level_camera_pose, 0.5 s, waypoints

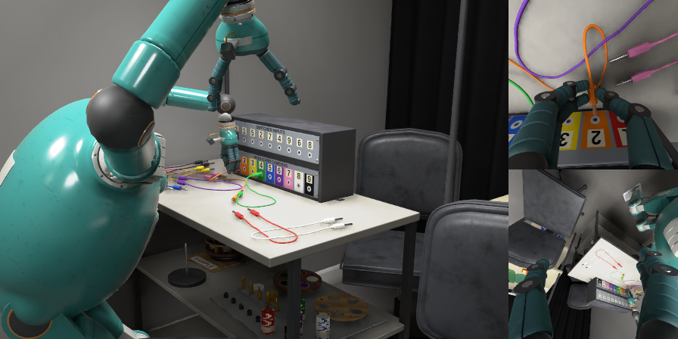R -3 98 959, 16 94 31, -96 7 27, 126, tips 0 -75 146, 12 74 147, -12 74 147. L -89 444 1891, 6 100 5, -50 -2 87, 7, tips 0 11 145, 12 -13 146, -12 -12 147. Base. Camera 490, 0 23 97, 100 0 0
R499524490516594531404507527126t500500500i500500500m500500500 L478611723506600505450498587007t500500500i500500500m500500500 B500500500

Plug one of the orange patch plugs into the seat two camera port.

L479611724506600504451499587000t500479489i500516493m500519491
